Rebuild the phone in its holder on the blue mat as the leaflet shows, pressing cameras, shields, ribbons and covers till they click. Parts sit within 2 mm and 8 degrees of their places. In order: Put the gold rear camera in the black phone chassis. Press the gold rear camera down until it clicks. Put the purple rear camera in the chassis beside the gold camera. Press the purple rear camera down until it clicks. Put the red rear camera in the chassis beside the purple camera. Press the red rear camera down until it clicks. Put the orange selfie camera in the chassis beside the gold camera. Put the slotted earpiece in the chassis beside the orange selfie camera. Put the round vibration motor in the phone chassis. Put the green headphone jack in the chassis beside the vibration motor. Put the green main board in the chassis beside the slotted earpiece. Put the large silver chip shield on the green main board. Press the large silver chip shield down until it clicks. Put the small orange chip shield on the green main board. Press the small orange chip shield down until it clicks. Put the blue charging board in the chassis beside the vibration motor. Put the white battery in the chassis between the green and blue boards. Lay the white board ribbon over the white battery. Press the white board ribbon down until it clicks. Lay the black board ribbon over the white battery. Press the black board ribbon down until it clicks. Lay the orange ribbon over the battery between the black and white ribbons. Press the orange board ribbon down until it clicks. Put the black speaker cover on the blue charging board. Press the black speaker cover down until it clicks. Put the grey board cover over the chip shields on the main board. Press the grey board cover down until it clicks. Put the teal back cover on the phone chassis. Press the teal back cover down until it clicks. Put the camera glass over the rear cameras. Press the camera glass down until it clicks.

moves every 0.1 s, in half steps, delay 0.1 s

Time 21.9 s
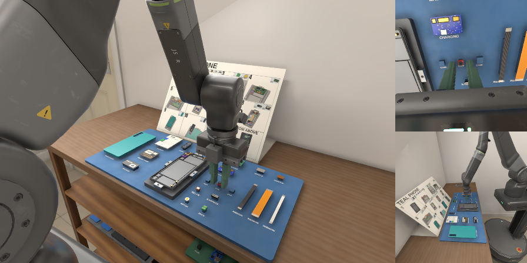C525 R513591364500600500582500443019e484446343

hold
R499498499500500500488
hold
hold
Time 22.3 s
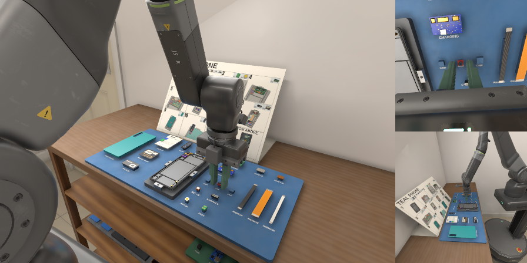C525 R513591364500600500582500443017e484447344

hold
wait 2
R499490499
R497480500
R486478511
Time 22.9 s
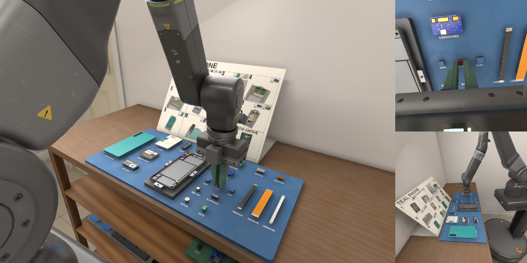C525 R513590364500600500583500443009e484446343

R472480525
R457482542
R446484551
R440488556
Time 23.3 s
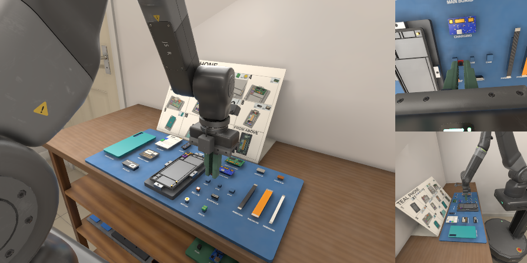C525 R508586370500600500582499443009e478444343

R440494556
R443498556
R445500552
R455502542
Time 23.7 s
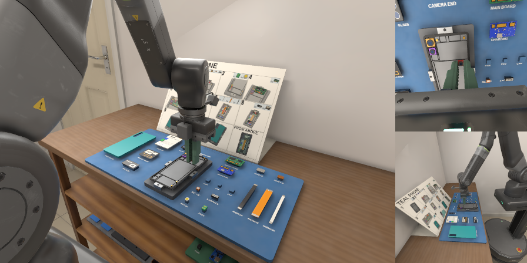C525 R495585383501600500582499443009e469445347

R469502528
R486500511
R496498501
hold
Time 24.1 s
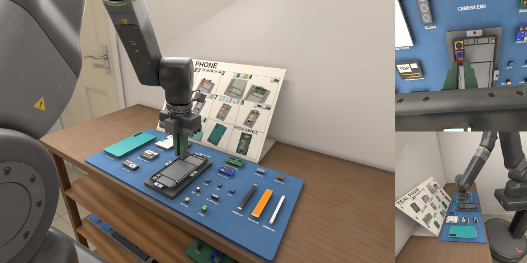C525 R488585390501600500583499444009e464446350

hold
R501506499501502501500
R501512499
R500510497
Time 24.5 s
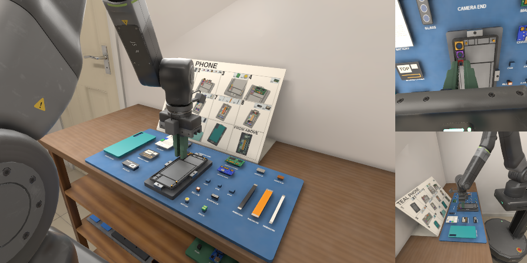C525 R488586390500600500582500443009e464447350

R499506499500500500505
hold
hold
hold
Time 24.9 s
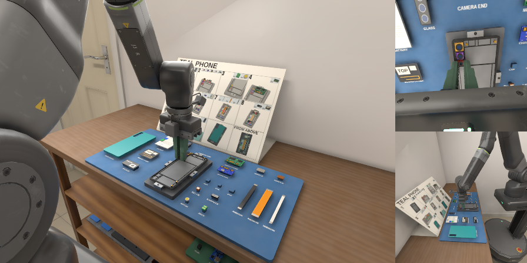C525 R488587390500600500582500443012e464448351

hold
hold
R500490497
R500482497500500500486
R501486501
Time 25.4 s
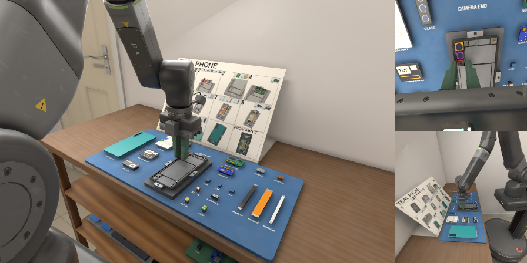C525 R488586390500600500582500443014e464447351

R506496506
hold
hold
hold
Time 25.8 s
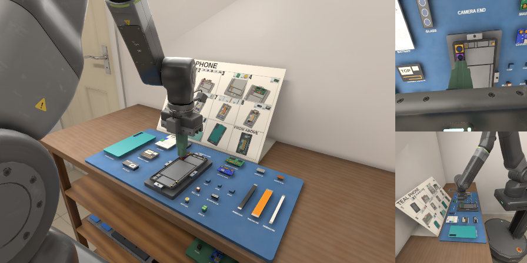C525 R489585391500600500582500443000e465447350

hold
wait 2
R499502499
R499510499
R501518499
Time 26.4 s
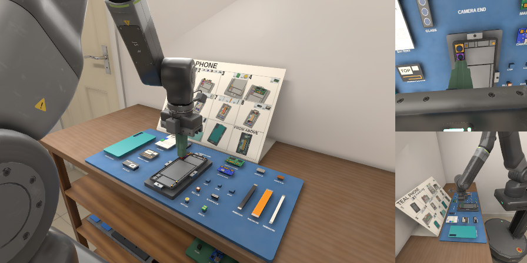C525 R488586391500600500582500443000e465447350

R501516499
hold
hold
R501502499
